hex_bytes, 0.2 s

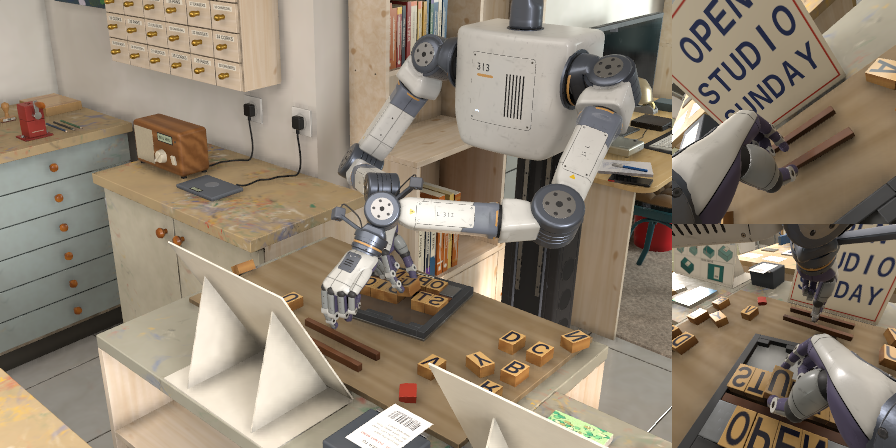R 133 758 1461, 47 82 -33, -56 0 -83, 25, tips 15 19 124, 15 73 125, 6 45 62, -10 42 56, -22 42 51. L -4 761 1316, 1 100 0, 70 -1 72, 11, tips 15 -28 125, 16 -65 125, 6 -44 75, -10 -40 66, -21 -39 60. Base. Camera 825, -1 39 92, 100 2 0

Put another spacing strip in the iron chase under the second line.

7E97F68057FD7F77FDE6880080080080080080080080080080080080080080080080880080B800800800E35800800800800800800800800800800800800800800800800800800
